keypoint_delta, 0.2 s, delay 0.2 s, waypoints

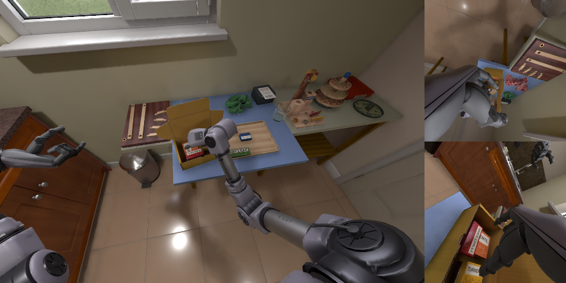R -77 588 377, -12 90 41, -99 -5 -16, 63, tips 14 -6 125, 25 99 126, 5 45 63, -12 41 56, -28 39 52. L -465 381 271, 49 0 87, -40 -89 22, 37, tips 15 -11 125, 24 -82 126, 5 -44 74, -11 -40 66, -27 -38 60. Base. Head -36 56. Camera 715, 0 83 56, 100 0 0

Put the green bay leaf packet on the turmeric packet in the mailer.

R551499510537507454533501529t501498500i500501500m500499510r500498508l500498506 L501500500498496501501505499t500500500i500500500m500500500r500500500l500499500 B500500500
